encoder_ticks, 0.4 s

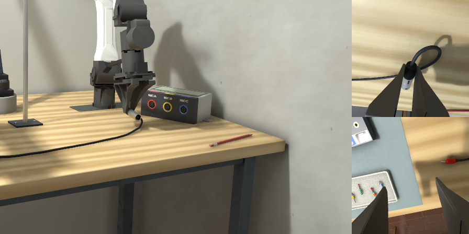R joints 0 27 73 83 89 2, 398 -296 917, -4 3 -100, 5 100 2, 75. L joints 14 -8 128 47 92 10, 289 241 848, 23 -2 -97, 8 100 0, 18. Camera 1551 -555 1177, -78 59 -23, 59 81 6
2043,2355,2874,2988,3056,2073,75,2212,1954,3507,2583,3099,2156,18

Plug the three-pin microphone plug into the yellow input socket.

2043,2355,2874,2988,3056,2073,75,2154,1956,3494,2623,3160,2460,8
